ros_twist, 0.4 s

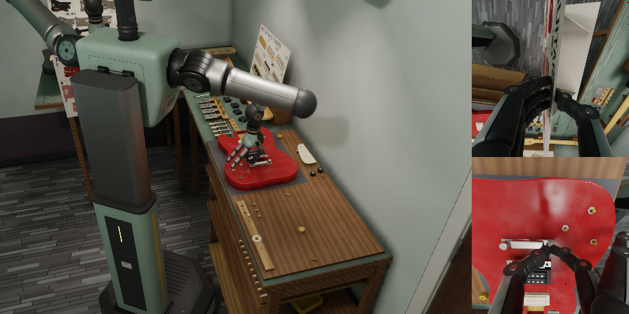R 302 -367 89, 0 0 -100, -67 75 0, 0, tips 0 -8 145, 23 100 131, 0 6 147, -23 100 131. L 434 413 402, 5 5 -100, 72 69 8, 0, tips 0 9 144, 23 -6 146, 0 -6 146, -23 -6 146. Base. Camera -1059 -747 1122, 77 26 -59, 33 -94 2

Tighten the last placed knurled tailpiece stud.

right_twist: {linear: {x: 0.001, y: 0.002, z: -0.017}, angular: {x: 0.00, y: -0.01, z: -0.92}}
right_gripper: {position: 0.000}
right_thumb: {thumb_x: 0.000, thumb_y: 0.000, thumb_z: 0.000}
right_index: {index_x: 0.000, index_y: 0.000, index_z: 0.000}
right_middle: {middle_x: 0.000, middle_y: 0.000, middle_z: 0.000}
right_ring: {ring_x: 0.000, ring_y: 0.000, ring_z: 0.000}
left_twist: {linear: {x: -0.001, y: 0.001, z: 0.000}, angular: {x: 0.00, y: 0.00, z: 0.00}}
left_gripper: {position: 0.000}
left_thumb: {thumb_x: 0.000, thumb_y: 0.000, thumb_z: 0.000}
left_index: {index_x: 0.000, index_y: 0.000, index_z: 0.000}
left_middle: {middle_x: 0.000, middle_y: 0.000, middle_z: 0.000}
left_ring: {ring_x: 0.000, ring_y: 0.000, ring_z: 0.000}
cmd_vel: {linear: {x: 0.000, y: 0.000}, angular: {z: 0.000}}
